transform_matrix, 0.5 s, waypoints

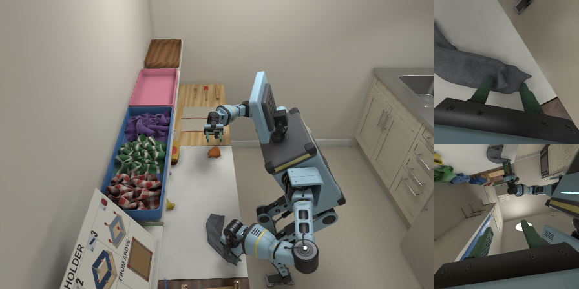R 450 -165 271, 1 100 1, -100 1 0, 60. L 392 404 16, 2 -3 -100, -64 77 -4, 56. Base. Camera 518 1239 1348, -5 -78 -62, -100 5 2
right matrix: -0.003 -1.000 0.006 0.450 0.009 0.006 1.000 -0.165 -1.000 0.003 0.009 0.271; gripper: 0.060
left matrix: -0.766 -0.643 0.016 0.392 -0.643 0.765 -0.035 0.404 0.010 -0.037 -0.999 0.016; gripper: 0.056
base: 0.000 0.000 0.000

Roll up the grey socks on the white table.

right matrix: -0.003 -1.000 0.006 0.450 0.009 0.006 1.000 -0.164 -1.000 0.003 0.009 0.271
left matrix: -0.766 -0.642 0.016 0.392 -0.642 0.766 -0.036 0.404 0.011 -0.038 -0.999 0.014; gripper: 0.053
